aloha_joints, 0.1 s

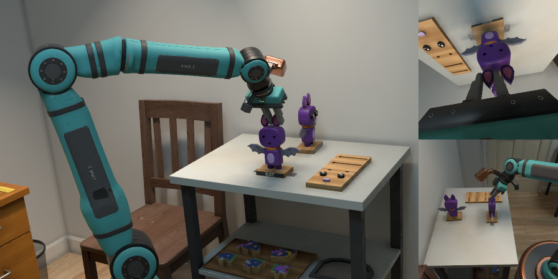R joints 54 -17 119 22 55 -51, 416 -368 178, 49 -13 -86, 22 98 -3, 24. Camera -1239 -808 642, 89 36 -28, 35 -93 -10
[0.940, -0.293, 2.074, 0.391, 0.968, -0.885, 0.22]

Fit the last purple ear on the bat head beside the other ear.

[0.940, -0.293, 2.074, 0.391, 0.968, -0.885, 0.00]
